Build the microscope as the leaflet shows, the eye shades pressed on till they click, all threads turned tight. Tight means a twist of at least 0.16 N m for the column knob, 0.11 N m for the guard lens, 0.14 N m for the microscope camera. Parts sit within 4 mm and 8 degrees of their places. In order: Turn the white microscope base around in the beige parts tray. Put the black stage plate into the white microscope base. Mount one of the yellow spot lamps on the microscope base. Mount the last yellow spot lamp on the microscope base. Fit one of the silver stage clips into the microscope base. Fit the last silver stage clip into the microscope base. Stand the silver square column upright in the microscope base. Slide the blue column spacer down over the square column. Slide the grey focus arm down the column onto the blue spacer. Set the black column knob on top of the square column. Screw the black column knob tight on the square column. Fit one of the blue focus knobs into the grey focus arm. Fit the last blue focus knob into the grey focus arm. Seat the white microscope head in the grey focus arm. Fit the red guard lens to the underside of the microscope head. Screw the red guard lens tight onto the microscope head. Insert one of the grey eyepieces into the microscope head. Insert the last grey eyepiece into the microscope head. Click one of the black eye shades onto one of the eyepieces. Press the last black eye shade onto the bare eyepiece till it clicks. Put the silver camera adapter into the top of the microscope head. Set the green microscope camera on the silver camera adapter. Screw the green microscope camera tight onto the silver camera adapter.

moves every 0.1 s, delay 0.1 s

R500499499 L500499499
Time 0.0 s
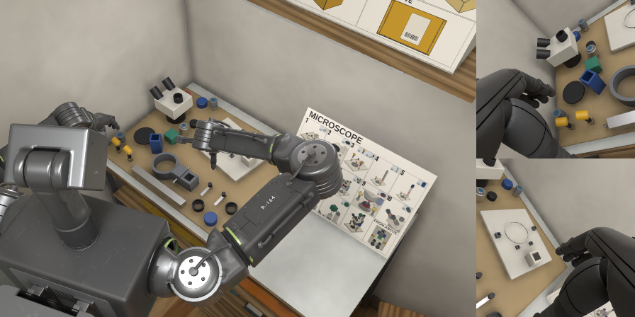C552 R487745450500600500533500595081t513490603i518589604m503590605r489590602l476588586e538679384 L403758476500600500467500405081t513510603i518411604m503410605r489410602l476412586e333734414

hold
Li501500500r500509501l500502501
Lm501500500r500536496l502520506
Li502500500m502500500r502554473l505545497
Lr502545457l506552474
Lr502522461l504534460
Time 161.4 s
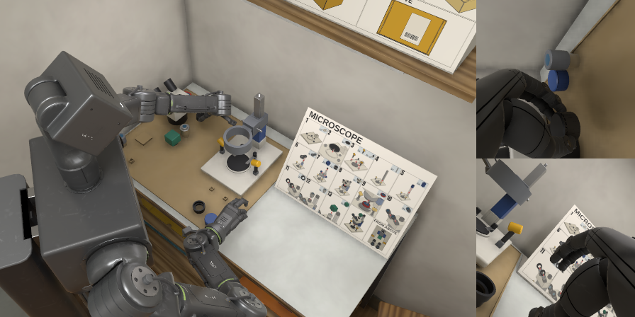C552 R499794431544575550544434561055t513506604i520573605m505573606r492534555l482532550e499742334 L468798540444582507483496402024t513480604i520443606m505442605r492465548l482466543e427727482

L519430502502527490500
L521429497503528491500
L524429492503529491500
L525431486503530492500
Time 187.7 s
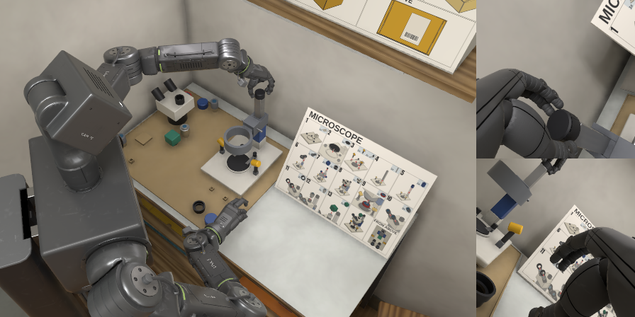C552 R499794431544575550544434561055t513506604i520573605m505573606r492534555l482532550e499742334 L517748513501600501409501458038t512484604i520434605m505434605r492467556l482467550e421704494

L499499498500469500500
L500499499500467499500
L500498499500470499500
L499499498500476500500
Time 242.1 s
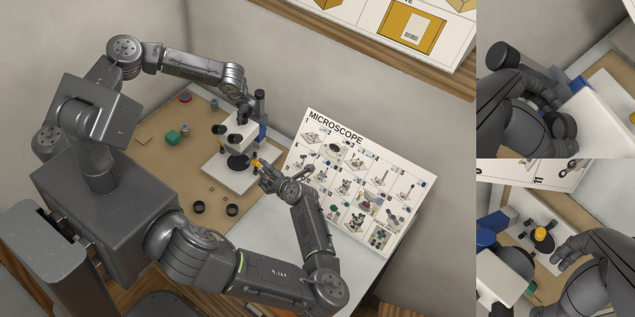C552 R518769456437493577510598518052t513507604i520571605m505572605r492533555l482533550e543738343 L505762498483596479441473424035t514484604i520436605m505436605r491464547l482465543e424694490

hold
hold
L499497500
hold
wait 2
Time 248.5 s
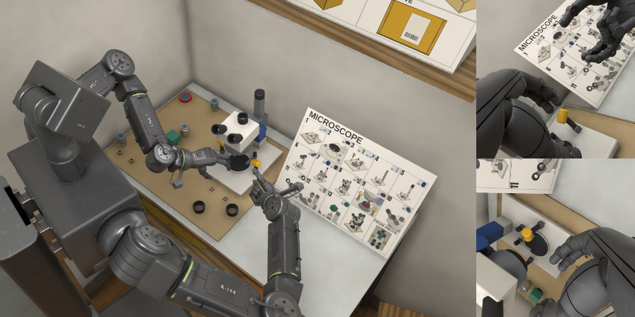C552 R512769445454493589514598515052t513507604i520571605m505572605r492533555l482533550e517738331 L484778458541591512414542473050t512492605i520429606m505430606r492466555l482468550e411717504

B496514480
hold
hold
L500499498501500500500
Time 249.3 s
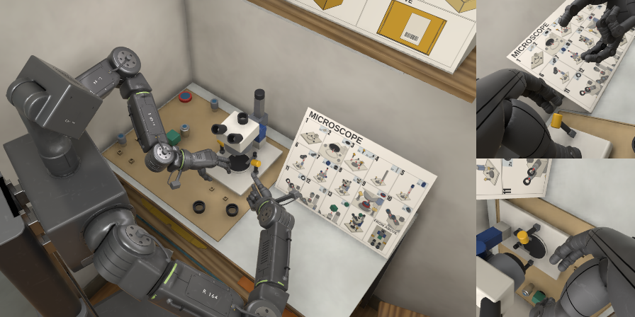C552 R512769442459492591514598515052t513507604i520571605m505572605r492533555l482533550e507738327 L485778456541591511412542477050t512492605i520429606m505430606r492466555l482468550e414717508

hold
L501510506503494500500t500502500i500498500m500498500e500516496
L503519511505489500500t500507500i500493500m500493500e499531492
L503521510505487500500e485555488
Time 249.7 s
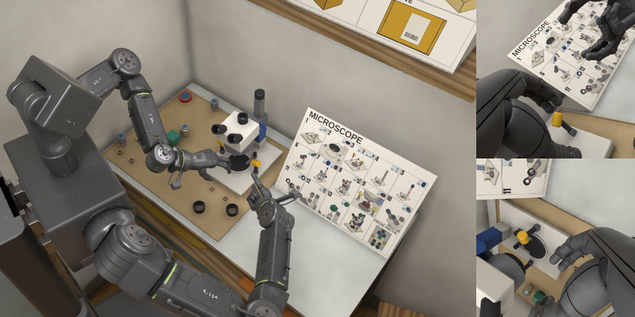C552 R512769442459492591514598515052t513507604i520571605m505572605r492533555l482533550e507738327 L485780457541590513413543475052t512493605i520428606m505429606r492466555l482468550e414718508

L501517511505487500500e466570484
L497512512504488500500e451579477
L494510513504487500500e447579466
L491509515503485499500e444581449
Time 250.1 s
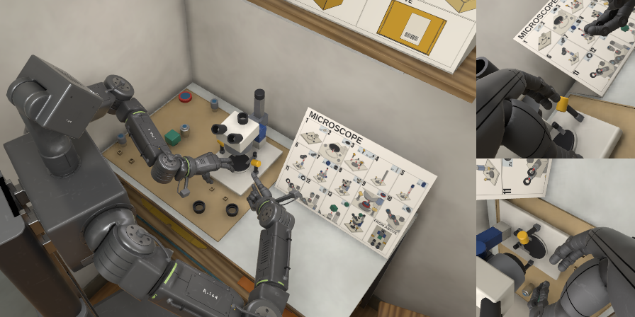C552 R512769442459492591514598515052t513507604i520571605m505572605r492533555l482533550e507738327 L486785461537590524417544465063t512499605i520423606m505423606r492466555l482468550e406739503

L487509518503481499500e446577434
L479507525502475499500e446572417
L470505533501469499500e452560406
L459500544498464499500e459544407
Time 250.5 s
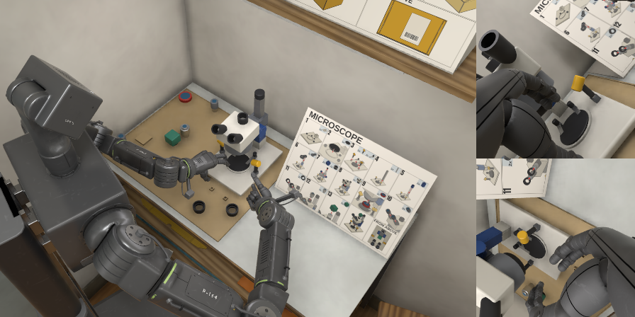C552 R512769443459492591514598515052t513507604i520571605m505572605r492533555l482533550e507738327 L482788468531589533427545448064t512499605i520422606m505423606r492466555l482468550e388765483

L452496553495463499500e469529415
L450494561493467499500e481517429
L452494566492471500500e493510450
L457496570491477500500
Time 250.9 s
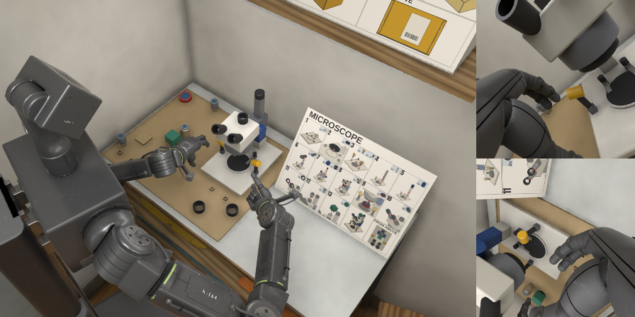C552 R512769442459492591514598515052t513507604i520571605m505572605r492533555l482533550e507738327 L467787486518592536454540421064t512499605i520422606m505423606r492466555l482468550e375778454

L463498573491481501500
L470501575490485501500e512498517
L475504577490487501500e521498518
L480507577490490501500
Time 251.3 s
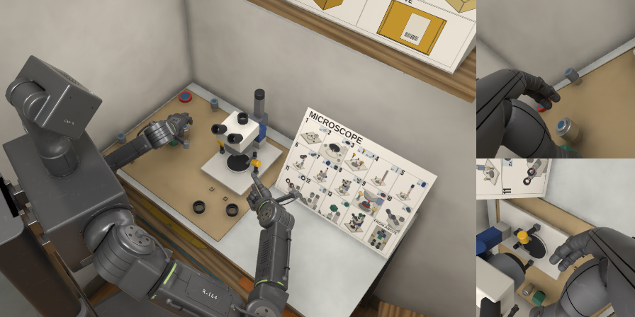C552 R512769443459492591514598515052t513507604i520571605m505572605r492533555l482533550e507738327 L454787511509596527472529408064t512499605i520422606m505423606r492466555l482468550e376778452

L484509578491492501500e527494531
L488512579491494502500e531490536
L492514579491495502500
L495516578491496502500
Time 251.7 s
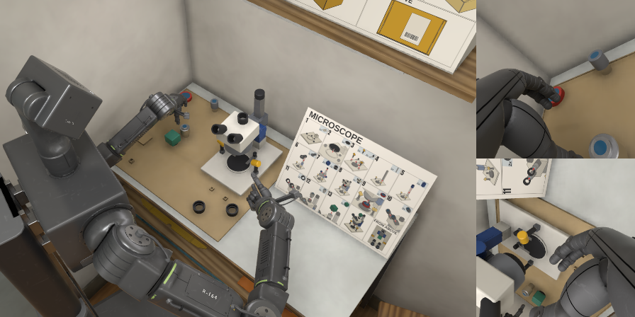C552 R512769443459492591514598515052t513507604i520571605m505572605r492533555l482533550e507738327 L449792537504599516480516403064t512499605i520422606m505423606r492466555l482468550e384776461

L497517578492497501500
L498518575493498501500
L500518571493498501500
L501515559494499501500
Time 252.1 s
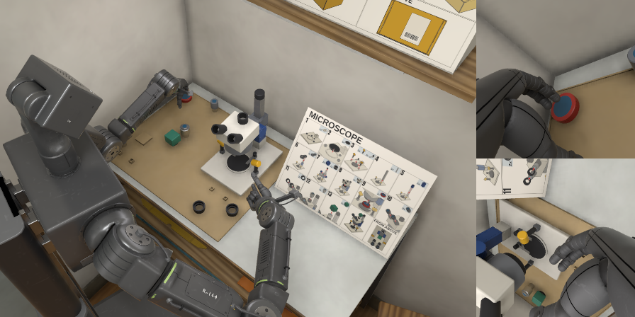C552 R512769443459492591514598514052t513507604i520571605m505572605r492533555l482533550e507738327 L449799563501600505483505402064t512499605i520422606m505423606r492466555l482468550e394768478

L501511545496499500500
L501505526
L500500512
L500498503501500500500
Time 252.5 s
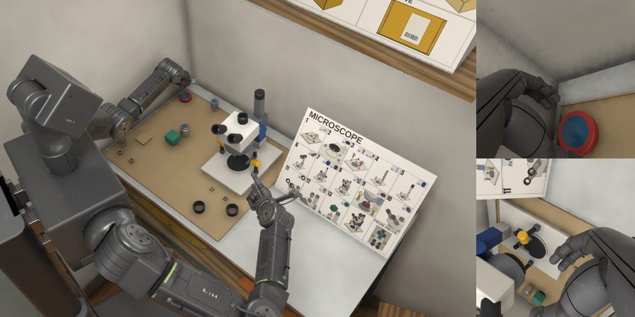C552 R512769443459492591514598514052t513507604i520571605m505572605r492533555l482533550e507738327 L449803577500600499484499401064t512499605i520422606m505423606r492466555l482468550e403756491

hold
L500498500
hold
hold
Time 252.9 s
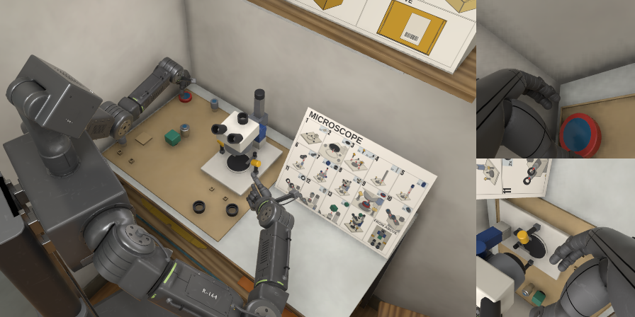C552 R512769443459492591514598515052t513507604i520571605m505572605r492533555l482533550e507738327 L449803578500600500484500401064t512499605i520422606m505423606r492466555l482468550e403755491

hold
L499510498
L498520497
L498524497
L499520498
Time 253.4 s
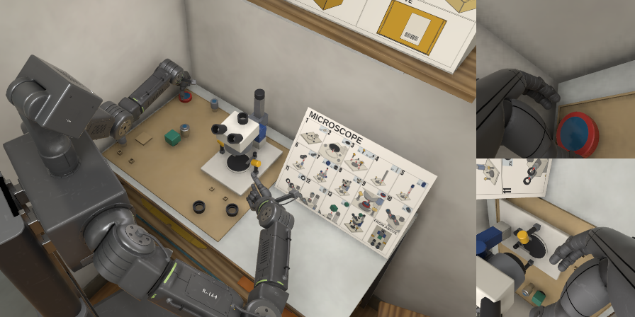C552 R512769443459492591514598515052t513507604i520571605m505572605r492533555l482533550e507738327 L449806577500600500484500401064t512499605i520422606m505423606r492466555l482468550e404755491

L499511498
L500505498
hold
Lt500498500i500502500m500503500
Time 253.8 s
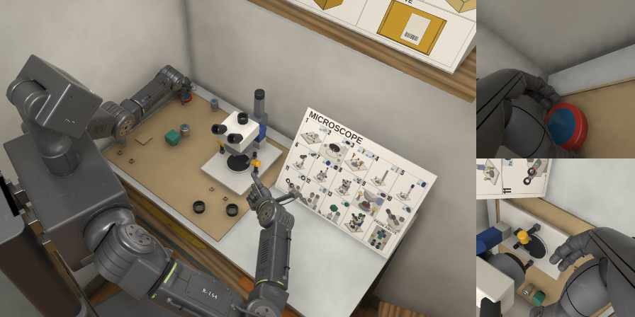C552 R512769443459492591514598515052t513507604i520571605m505572605r492533555l482533550e507738327 L449811577500600500484500401064t512499605i520422606m505423606r492466555l482468550e404755491

L499499499t500496500i500504500m500505500
Li500504500
Lt500496500i500504500m500505500
Lt500496500i500504500m500505500
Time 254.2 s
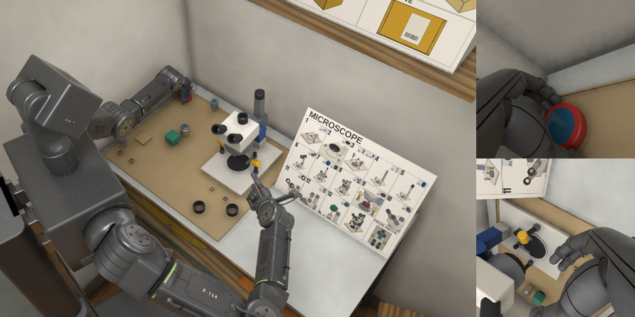C552 R512769443459492591514598515052t513507604i520571605m505572605r492533555l482533550e507738327 L449812577500600500484500401056t513496605i520426605m505427606r492466555l482468550e405755491

Li500504500m500505500
Lt500497500i500504500m500505500
Lt500496500i500505500m500505500
Lt500501500i500505500m500500499
